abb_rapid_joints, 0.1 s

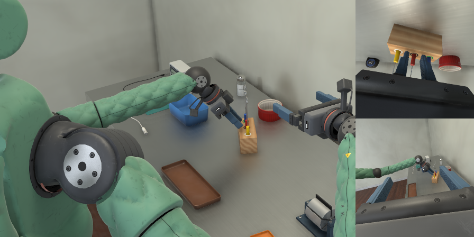R joints -31 53 48 127 -52 49 -47, 537 -511 419, 66 74 -7, 74 -67 -4, 110. L joints 57 4 -58 62 63 -62 -25, 956 -217 87, 22 -56 -80, 93 37 0, 26. Torso joints 790. Camera -671 -771 1090, 79 37 -49, 38 -92 -8
T_ROB_R: MoveAbsJ [-30.8,53.3,48.1,127.5,-52.5,48.9,-47.1], vmax, fine, tool0;
T_ROB_R: g_MoveTo 110.0;
T_ROB_L: MoveAbsJ [57.4,3.9,-57.9,62.4,62.5,-62.0,-25.1], vmax, fine, tool0;
T_ROB_L: g_MoveTo 26.5;
Set_torso [790.3];

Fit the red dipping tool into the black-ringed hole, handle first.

T_ROB_L: MoveAbsJ [57.0,8.2,-57.5,68.2,63.5,-64.0,-23.7], vmax, fine, tool0;
